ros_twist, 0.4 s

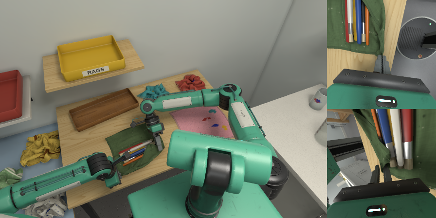R 448 -46 28, -66 1 -75, 75 0 -66, 12. L 379 172 34, 17 -24 -96, -98 0 -18, 2. Base. Camera -68 157 921, 61 -27 -74, -39 -92 1

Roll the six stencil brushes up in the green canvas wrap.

right_twist: {linear: {x: 0.006, y: -0.001, z: -0.002}, angular: {x: -0.01, y: 0.01, z: -0.02}}
right_gripper: {position: 0.002}
left_twist: {linear: {x: 0.000, y: 0.000, z: 0.000}, angular: {x: 0.00, y: 0.00, z: 0.00}}
left_gripper: {position: 0.003}
cmd_vel: {linear: {x: 0.000, y: 0.000}, angular: {z: 0.000}}
